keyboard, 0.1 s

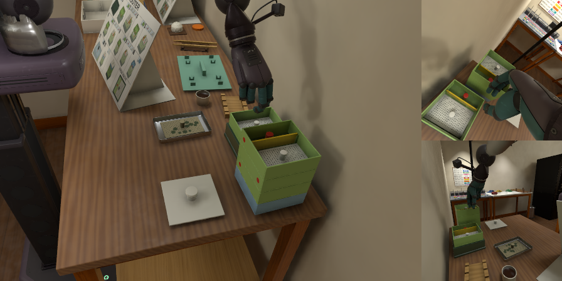R 134 429 627, 8 99 12, 39 8 -92, 22, tips 15 28 124, 23 65 125, 6 66 126, -10 40 66, -21 39 60. Base. Camera 625, 4 67 74, 100 -6 0

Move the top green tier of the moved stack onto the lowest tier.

> a1 r3 s5 i1 e4
